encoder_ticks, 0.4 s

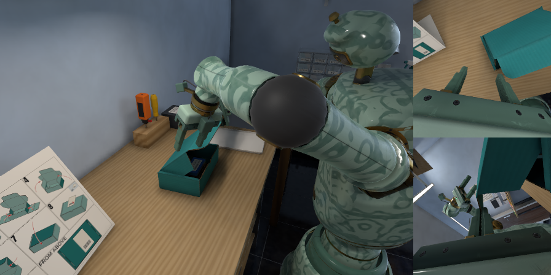R joints 73 44 -65 91 -38 67 0, 521 -63 178, -15 99 6, -30 1 -95, 2. L joints 147 39 -119 111 -100 82 4, 538 175 218, 35 -3 -94, -58 -79 -19, 62. Torso joints 220. Base. Camera 310 728 576, 26 -83 -49, -95 -30 -1
2873,2548,1312,3081,1614,2811,2048,2,3723,2490,689,3306,906,2980,2091,62,220,0,0,2048

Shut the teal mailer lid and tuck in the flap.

2852,2549,1332,3092,1539,2821,1831,0,3626,2254,714,2976,1099,3169,1455,62,220,0,0,2048
